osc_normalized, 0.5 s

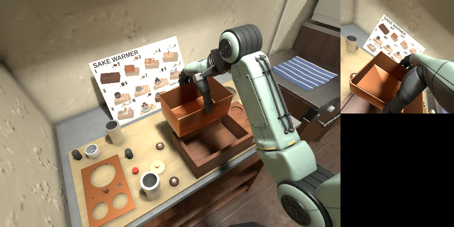R 277 -502 230, 1 -1 -100, 37 -93 1, 115, tips 19 -17 144, 27 134 143, 5 134 145, -16 134 142. Base. Camera 391 -29 651, -3 -69 -72, -99 11 -7

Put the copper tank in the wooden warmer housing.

[-0.354, 0.379, -0.119, -0.004, 0.002, -0.007, -1.00, 0.000, 0.000, 0.000, 0.000, 0.000, 0.000, 0.000, 0.000, 0.000, 0.000, 0.000, 0.000, 0.000, 0.000, 0.000]
